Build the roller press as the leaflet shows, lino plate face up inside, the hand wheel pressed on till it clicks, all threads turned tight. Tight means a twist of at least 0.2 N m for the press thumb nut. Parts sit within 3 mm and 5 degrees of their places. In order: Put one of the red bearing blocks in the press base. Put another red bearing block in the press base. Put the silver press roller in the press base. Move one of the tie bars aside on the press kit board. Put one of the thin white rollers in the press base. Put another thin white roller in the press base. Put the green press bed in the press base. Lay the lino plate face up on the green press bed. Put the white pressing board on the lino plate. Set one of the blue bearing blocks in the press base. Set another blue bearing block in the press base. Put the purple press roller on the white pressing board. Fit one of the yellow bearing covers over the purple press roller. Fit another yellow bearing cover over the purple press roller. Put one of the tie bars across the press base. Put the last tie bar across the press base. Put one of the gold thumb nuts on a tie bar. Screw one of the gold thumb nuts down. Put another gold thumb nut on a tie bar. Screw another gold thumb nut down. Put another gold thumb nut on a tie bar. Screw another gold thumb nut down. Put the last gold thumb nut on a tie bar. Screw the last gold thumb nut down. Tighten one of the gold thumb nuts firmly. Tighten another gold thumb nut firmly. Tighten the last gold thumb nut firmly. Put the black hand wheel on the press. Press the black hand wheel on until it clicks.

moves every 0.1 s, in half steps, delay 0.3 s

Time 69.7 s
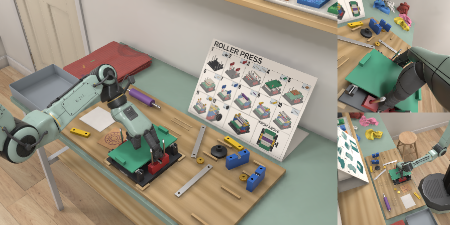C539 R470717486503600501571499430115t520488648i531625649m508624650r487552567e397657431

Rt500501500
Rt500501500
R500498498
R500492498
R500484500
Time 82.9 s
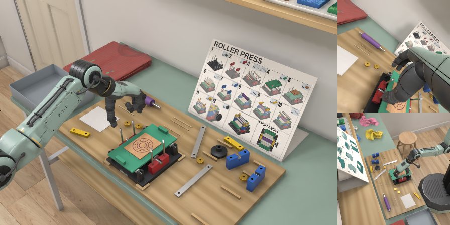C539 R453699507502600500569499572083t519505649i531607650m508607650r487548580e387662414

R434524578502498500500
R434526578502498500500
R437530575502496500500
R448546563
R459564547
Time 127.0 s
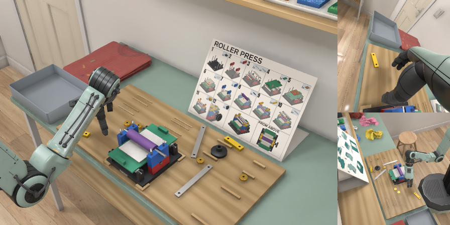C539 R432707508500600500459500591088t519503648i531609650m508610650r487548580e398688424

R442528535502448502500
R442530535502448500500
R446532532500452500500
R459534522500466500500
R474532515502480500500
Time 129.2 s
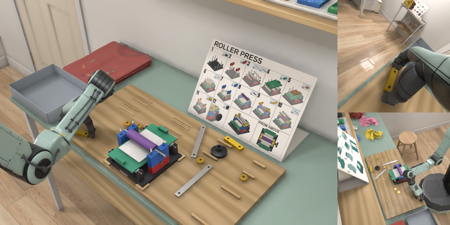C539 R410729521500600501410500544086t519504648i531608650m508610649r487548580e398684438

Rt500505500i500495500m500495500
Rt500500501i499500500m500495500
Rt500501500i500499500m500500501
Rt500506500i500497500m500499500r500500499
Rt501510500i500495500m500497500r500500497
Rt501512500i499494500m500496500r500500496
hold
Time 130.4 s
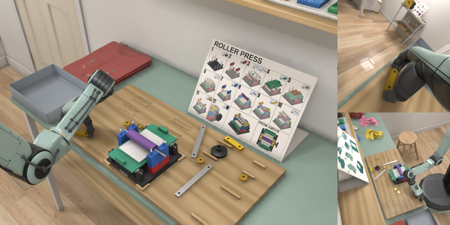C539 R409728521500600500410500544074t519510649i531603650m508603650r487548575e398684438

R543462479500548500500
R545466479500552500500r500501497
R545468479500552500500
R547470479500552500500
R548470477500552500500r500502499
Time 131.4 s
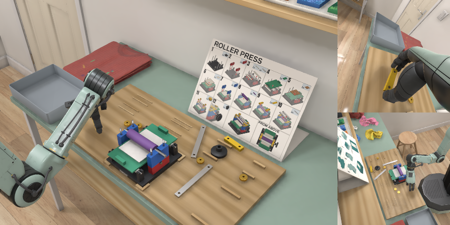C539 R431708510499600500476499597073t519510649i531602650m508603650r487552568e395690422

R546470477498552500500
R547468479498552500500
R547468479498552498500
R545470479498552498500
R543472479500552498500
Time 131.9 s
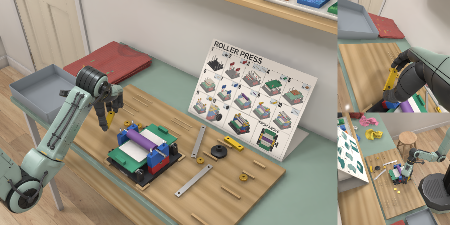C539 R443701505499600500521500598073t519510649i531602650m508603650r487552568e394690420

R543478480498548498500
R533494487498536500500
R520508492498524500500
R509510496498512498500
hold
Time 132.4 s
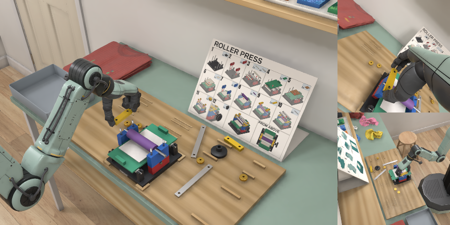C539 R455693499500600501564499577073t519510649i531602650m508603650r487552568e395690421

hold
hold
hold
R500512500498500500500
R500520500
R500522500498500500500
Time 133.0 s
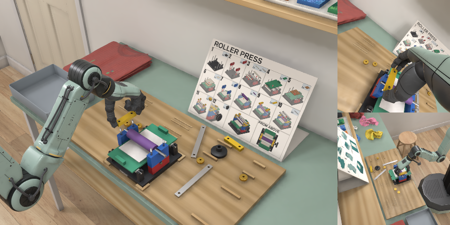C539 R457695498501600500570499572073t519510649i531602650m508603650r487552568e395690421

R500518500
R500516500
R500514500
R500514500
R500514500
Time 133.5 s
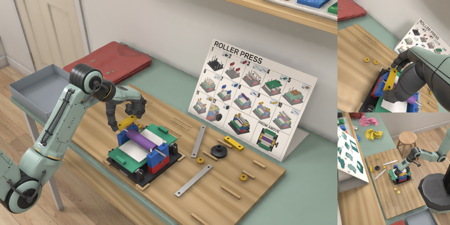C539 R457699498501600499570500572073t519510649i531602650m508603650r487552568e393690420

R500514500
R500514500
R500514500
R500514500
R500508500
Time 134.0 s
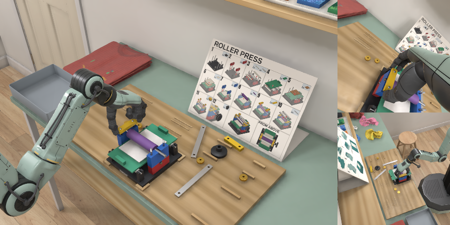C539 R457703498501600499570500572073t519510649i531602650m508603650r487552568e392691418

hold
hold
R500502500t500508500i499495500m500496499
Rt500503500i500498500m500499500
Rt500499500i500501500m500501500
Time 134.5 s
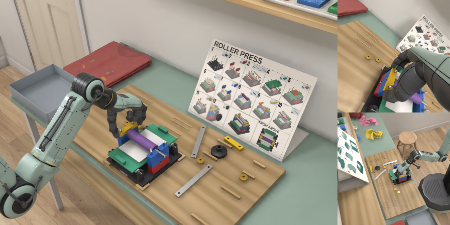C539 R457706498501600499570500572073t519510649i531602650m508603650r487552568e391691417

hold
R500494500t500499500i500501500m500501500
R500484500t500499500i500501500m500501500
R500480500t500497500i500503500m500503500
R500484500t500494500i500506500m500505500r500499503
R500490500t500495500r500499506
Rr500499506
Rr500499506
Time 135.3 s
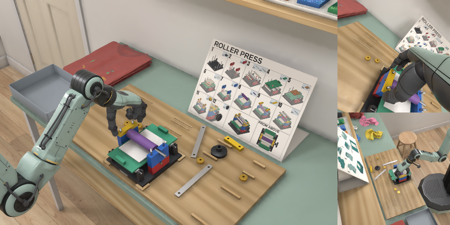C539 R457703498501600499570500572080t519507649i531606650m508606650r487552568e392691418

Rr500498505
Rr500499504
Rt500498500i498502500m499494499
Rt500494500i495507500m498473490r500500501
Rt500489500i492512500m498449465r500499501
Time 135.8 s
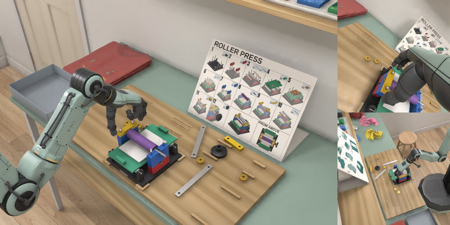C539 R457702498501600499570500572088t519502649i531610650m508609650r487549577e392691418

Rt500487499i492512499m500454448r500499501
Ri493507498m501475458
Ri497502499m501494476
Ri498501500m501499490
hold
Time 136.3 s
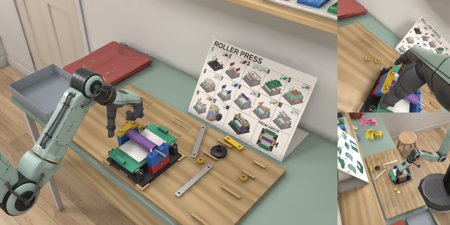C539 R457702498501600499570500572081t519489648i522624649m507555605r487548579e392691418

hold
R502480500t500506501i500499500
R510458500502504500500t500509501i500496501
R535450499506518499500t500511501i500494501
R562458499511534498500t500506500i500494500
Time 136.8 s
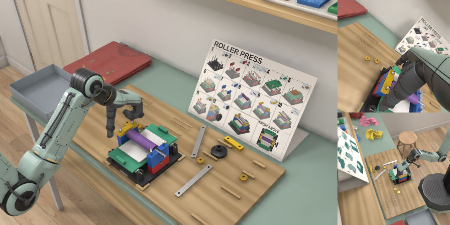C539 R457701498501600499570500572080t519489648i519623649m508553589r487548579e393691419

R580486499515542499500t500505500i500494499
R588512500516546499500t500501500i500502499
R590524499517550497500t500510501i500499500m500500499r500500499
R592526499517550497500t500502500i500506499m500500501r500500501
R590528499517550497500t500501500i500501499m500500501r500500501
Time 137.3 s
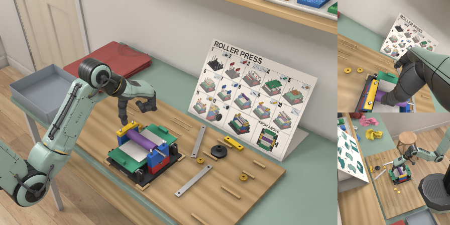C539 R472694498502600508586494551062t519500649i520609652m508553589r487548579e399689424

R590528501515550495500
R590526501515550495500i500499499
R590526501517550495500i500497500
R590528501517550495500t500501500i500499500
R589528503517550497500t501516500i501486501m500500497r500500497
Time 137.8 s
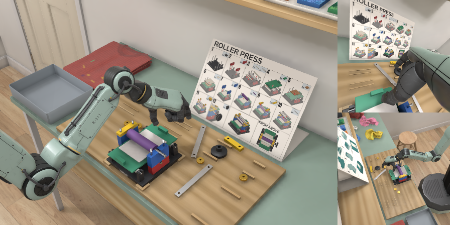C539 R497701498510597520599489505061t519503649i520613650m508553590r487548580e405686427

R589526503517550497500t500499500i500500499m500500499r500500499
R587526502515550497500t500501500i500498500
R582526501515546497500t499491499i499506499m500500501r500500502
R575522502515544497500m500500501r500500501
R565524501511538496500
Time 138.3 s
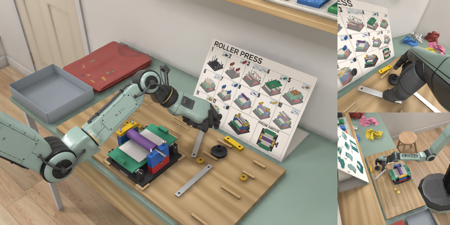C539 R523707499523593528590491458052t520509649i520606650m508553588r487548578e416680435

R553526501509530498500t500499500
R545530501509526498500
R540530502507522497500
R528534502504516499500
R516538499504510501500
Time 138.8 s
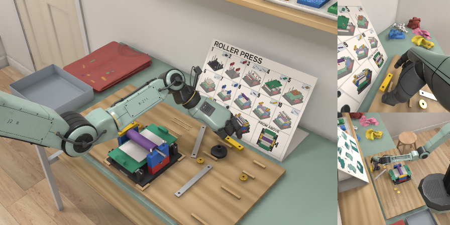C539 R541714499534590529570496428060t519502648i519610650m508553590r487548580e430667446

R506526499
hold
hold
hold
R498518500
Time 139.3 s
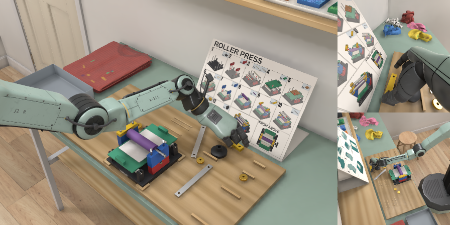C539 R547722499538588528562499421060t519503649i519610650m508553590r487548580e439657451

R498534500
R500536500
R500526500
R500514500500502498500
hold
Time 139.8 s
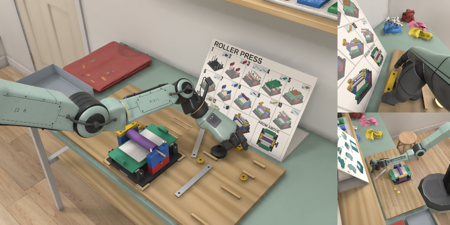C539 R547727499538588528562499421060t519503649i519610650m508553590r487548580e439656452

hold
hold
Rt500504500i500496500
Rt500506500i500494500
Ri500494500
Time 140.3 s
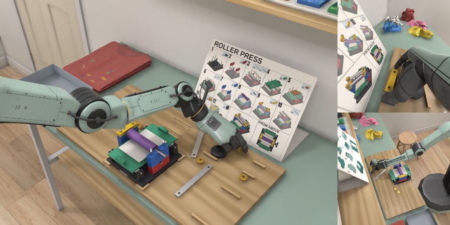C539 R547729499538588528561499421060t519502649i519610650m508553590r487548580e441653453

Rt500506500i500494500
Rt499506500i500494500
Rt499506500i500494500
Rt499503500i500498500
Rt500508500i501494500m500500498r500500498
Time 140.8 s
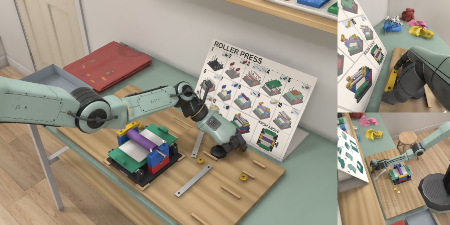C539 R547729500538588528561499421052t520506648i519602650m508553590r487548580e441653453

Rt499513500i501489500m500499496r500500496
Rt499515500i501487500
Rt499516500i501486499m500500496r500500496
Rm500500496r500500497
R498494498m500500496r500500497
R497478497498498500500m500500496r500501497
R493470496498494500500
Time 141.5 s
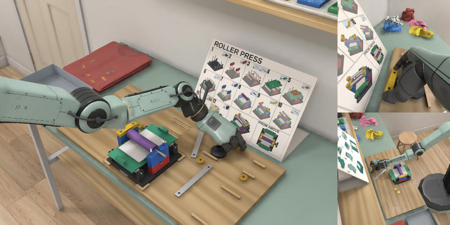C539 R547729500538588528561499421049t520508649i519599650m508552584r487548575e441653454

R485470493500488500500t501515499m500500496r500501497
R480476488500484500500
R478478487500482500500m500501497r500501497
R478478489500482500500
R472478486500478500500
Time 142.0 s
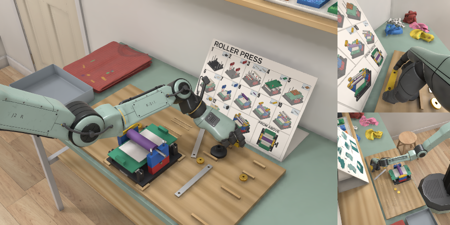C539 R545723498536588530566498425049t519508648i519600650m508552578r487550570e436661449

R465474482500470500500m500501499r500501499
R461472480502468500500
R456468476502464500500
R449466473502456500500t502515500
R445462472500452500500
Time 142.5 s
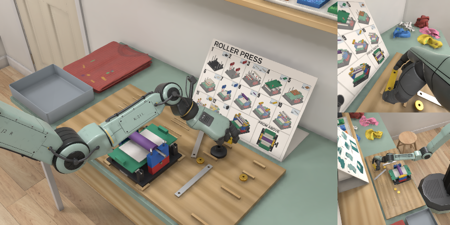C539 R536716495529588537581498442049t519508648i519600650m508554576r487551567e425674438

R441458471500450500500
R439458471502448500500
R439458471502448502500
R438458473502448502500
R440458473502448502500
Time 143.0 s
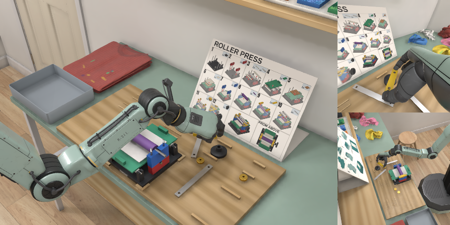C539 R520706488511588545598498480050t520508649i519600650m508554576r487551567e414684424

R440458473502448502500
R438458473502448502500
R438458473500448502500
R440458473500446502500
R442474473501448504500
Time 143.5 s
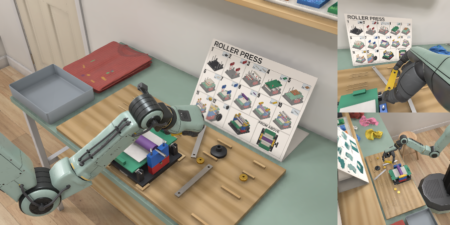C539 R502694480489588546596497528050t520508649i519600650m508554576r487551567e410687415

R448504477501454504500
R461528483499466504500
R479540492499482504500
R494534499
R500518500500498502500
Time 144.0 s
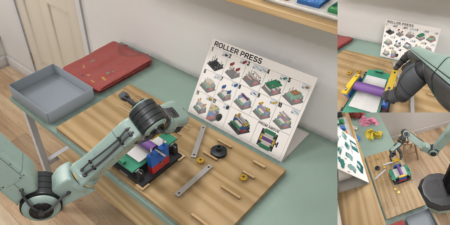C539 R486689473470588536574497567050t520508649i519600650m508554576r487551567e413687411

hold
hold
hold
R502510502498500500500
R503520503
R502522502
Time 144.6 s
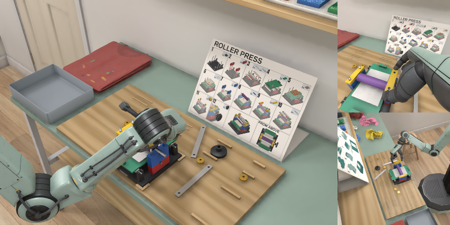C539 R484695472467588535570498571050t520508649i519600650m508554576r487551567e411687410

R500520502
R500518500
R500516500
R500514500
R498514500
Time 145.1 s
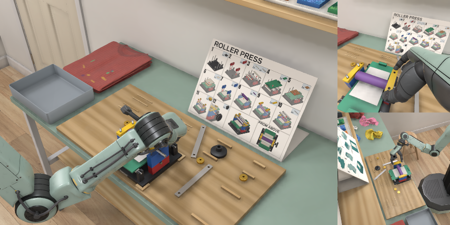C539 R484699473467588534570499571050t520508649i519600650m508554576r487551567e410688410

R498514500
R500516500
R500516500
R500512500
R500506500
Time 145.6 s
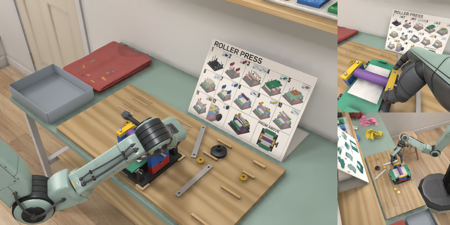C539 R484703473467588534570499571050t520508649i519600650m508554576r487551567e408688409

R500502500
Rt499515499
hold
Rt499511500i501489500
R500502500t500504500i500496500
Rt501500500i500501500
R500504500t500499500
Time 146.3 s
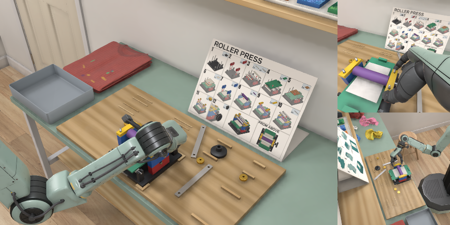C539 R484706473467588534570499571050t520508648i519600650m508554576r487551567e407689409

R500502500t500499500i500501500
R500492500t500499500
R500482500t500497500i500503500
R500480500t500494500i500508500m500499504r500499504
R500484500t499495500m500498508r500497507
R500490500t499499500m500498509r500497508
Rm500500508r500499507
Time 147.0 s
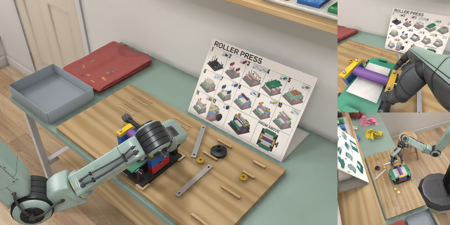C539 R484704473467588534570499571055t521505648i519604650m508554576r487551567e408688409

Rm500500506r500500505
hold
Rm500500502r500500502
Rt500498500i500502500
Rt500494500i500507500
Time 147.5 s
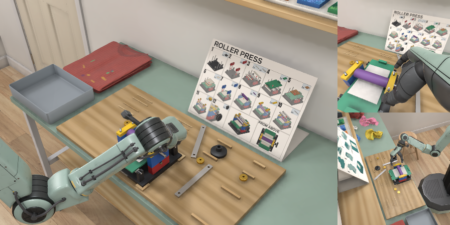C539 R484702473467588534570499571060t520502648i519610650m508552587r487548578e408688409

Rt500489500i501512499
Rt500488499i501511499
Rt500491499i500507499
Ri500503499
hold
hold
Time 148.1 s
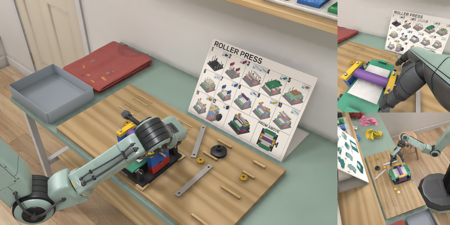C539 R484702473467588534570499571079t519490648i520624649m508552589r487548579e408688409

R500484500t500502501i500498501
R502464500498504500500t500505501i500495500
R509448496494514499500t500508501i500492500
R514448493490524500500t500510501i500491500
R519468490488534499500t500510501i500491500
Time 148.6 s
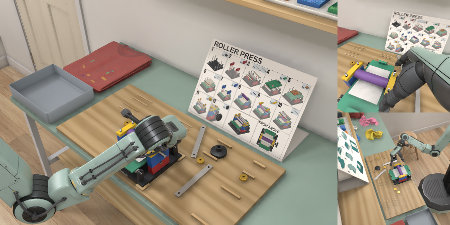C539 R484699473468588534571499570078t519489648i520618650m508552589r487548579e410688410

R521494488486540499500t500507499i500490500
R521510488486542499500t500506498i500490495
R523514487484542499500t500507499i500490489
R523514487484542499500t500508499i501490485
R523514488484542497500t500509495i502491486
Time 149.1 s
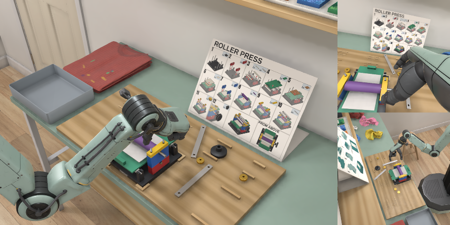C539 R489692470477592532588505548057t520502649i520604650m508552589r487548579e410688411

R523516488484544497500t501511487i502491491
R523516488484544499500t502511482i502491496
R524516491482542498500t502510486i501492499
R524516491482542498500t501509493
R525514489484542499500t500509498
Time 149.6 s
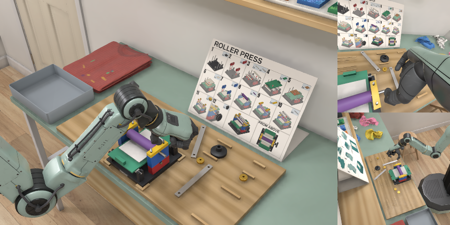C539 R496696466491596526599508507033t521517640i522587631m508552589r487548579e407688415

R525514489484542499500t499499501i500498499
R524516491484542499500t500503499i501492497m500500497r500500498
R524516491484542499500t501501499i500500501m500500501r500500501
R524520491482542498500t501505499i500502501m500500501r500500501
R524526491484542499500r500500501
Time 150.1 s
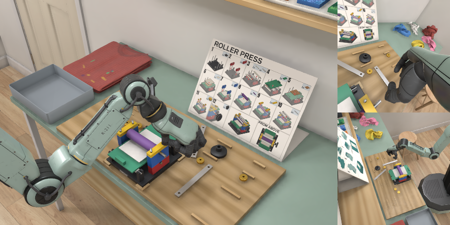C539 R504700463499599514594505467019t522527630i523579630m508552589r487548579e410686421

R520550492486536499500
R516574493490528500500
R509584496494514499500
R502580498498504500500
R498562500
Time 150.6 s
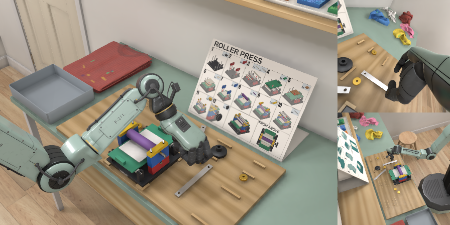C539 R510710459502600499575498434014t522532629i523580630m508552589r487548580e416682429

R498542500
R500522500
R500506500
hold
hold
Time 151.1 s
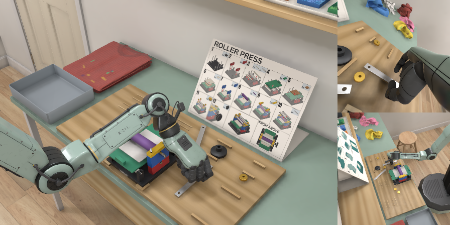C539 R511727459502600498572497431014t522532629i523580630m508552589r487548580e415682428

R500518500
R500534502
R500536502
R500526500
R500514500
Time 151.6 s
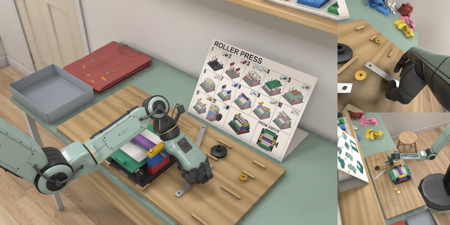C539 R511730459502600498572497431014t522532629i523580630m508552589r487548580e415683428

hold
hold
Rt500503500i500497500
Rt500505500i500495500
hold
Ri501496500
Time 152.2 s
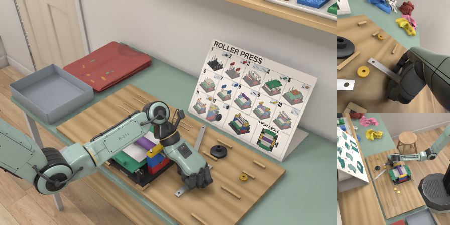C539 R511734459502600498572497431014t522533628i523580630m508552589r487548580e415683428

Ri501496500
Rt500501500i501496500
Rt500502500i500496500
Rt500499500i499500500
Rt500502499i500498499m500500498r500500498
